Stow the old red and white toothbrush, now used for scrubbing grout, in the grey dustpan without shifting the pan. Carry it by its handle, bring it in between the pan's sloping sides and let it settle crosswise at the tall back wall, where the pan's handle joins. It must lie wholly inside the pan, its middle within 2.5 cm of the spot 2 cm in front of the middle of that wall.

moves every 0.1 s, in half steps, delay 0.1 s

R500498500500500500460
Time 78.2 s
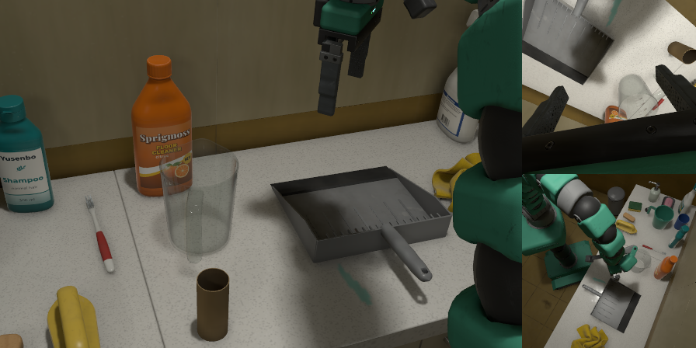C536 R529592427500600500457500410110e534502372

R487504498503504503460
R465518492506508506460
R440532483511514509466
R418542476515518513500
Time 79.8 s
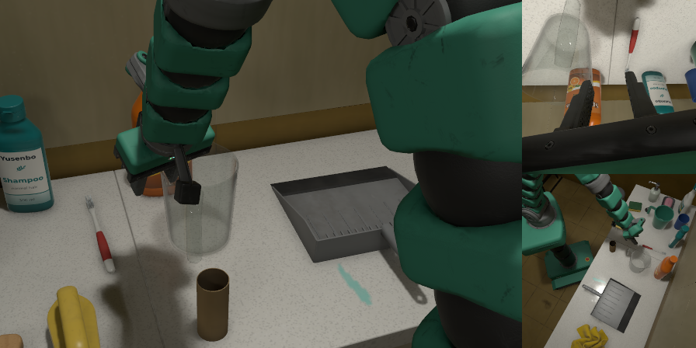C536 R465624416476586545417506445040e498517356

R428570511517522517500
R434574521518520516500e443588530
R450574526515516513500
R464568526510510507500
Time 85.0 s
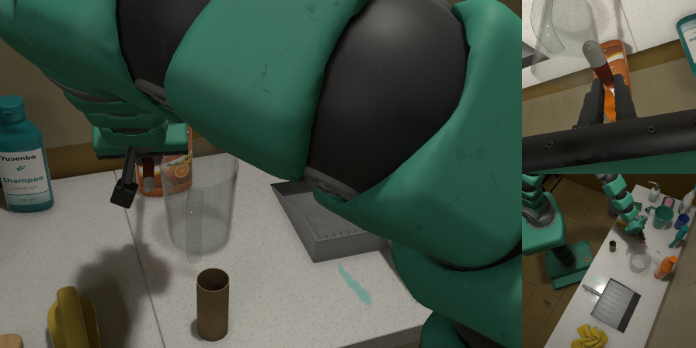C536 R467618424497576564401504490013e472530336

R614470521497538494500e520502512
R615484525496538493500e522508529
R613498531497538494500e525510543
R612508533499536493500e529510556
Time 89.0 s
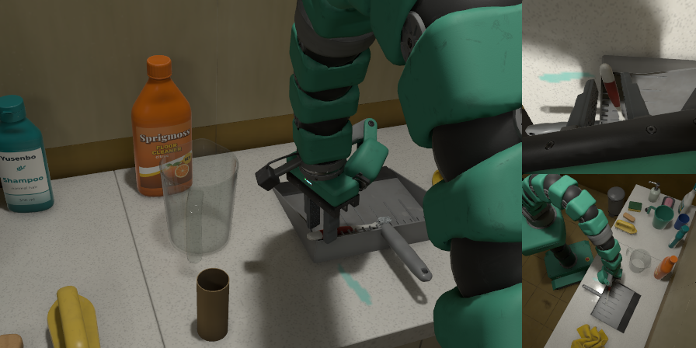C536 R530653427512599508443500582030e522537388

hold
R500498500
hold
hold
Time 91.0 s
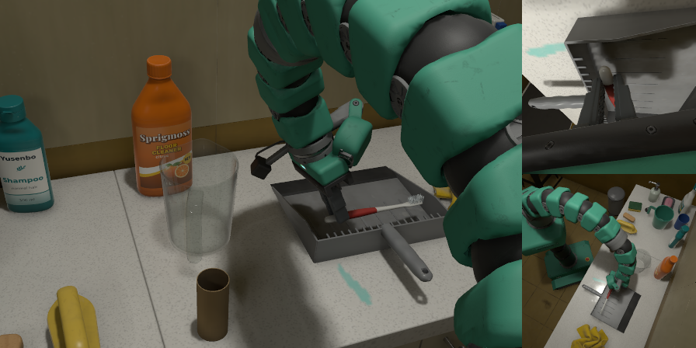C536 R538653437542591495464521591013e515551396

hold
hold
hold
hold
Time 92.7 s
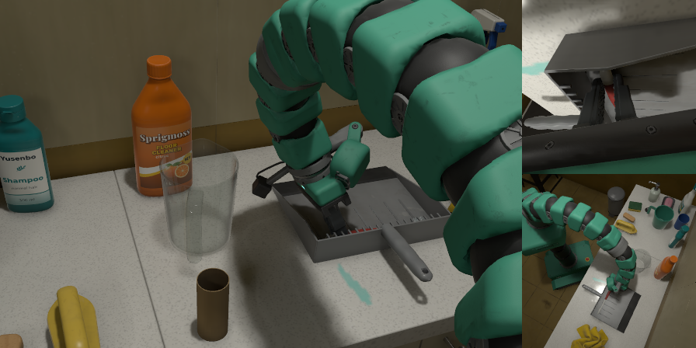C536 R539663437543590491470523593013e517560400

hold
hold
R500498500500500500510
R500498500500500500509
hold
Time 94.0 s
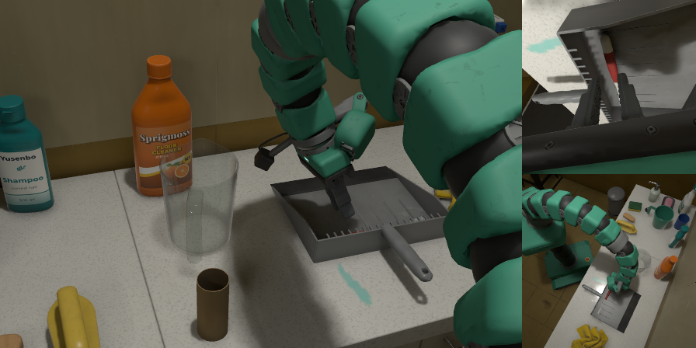C536 R540648439542590492470522593022e517550398

R503424506
R503450503
R501478501
R500494503
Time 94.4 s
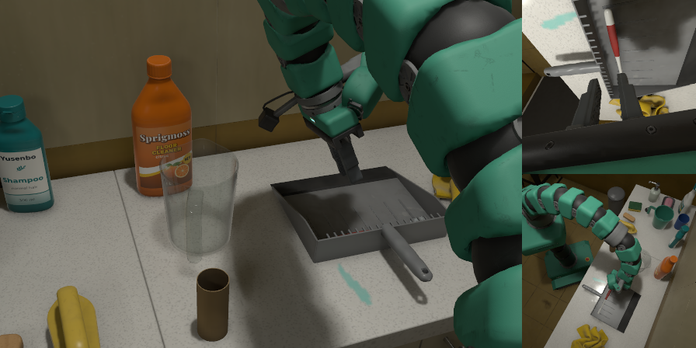C536 R540633440542590492470522593022e517540396

hold
hold
hold
hold
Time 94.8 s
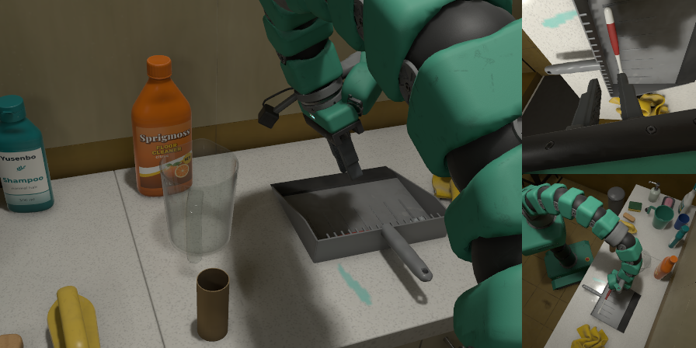C536 R540633440543590492470523593022e517540396

hold
hold
hold
hold
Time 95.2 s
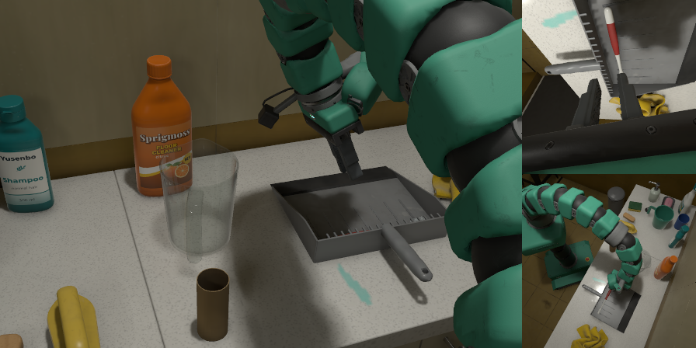C536 R540633440543590492470523593022e517540396

hold
hold
hold
hold
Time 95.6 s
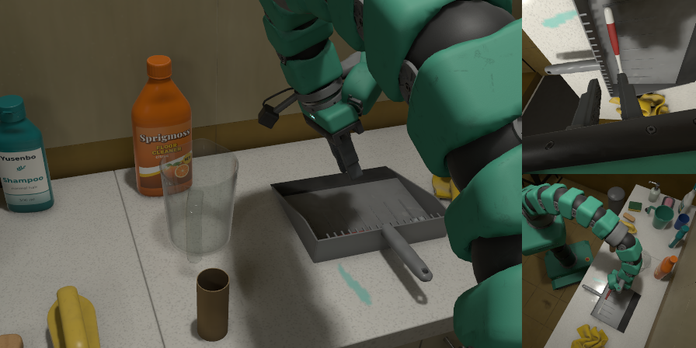C536 R540633440543590492470523593022e517540396

done
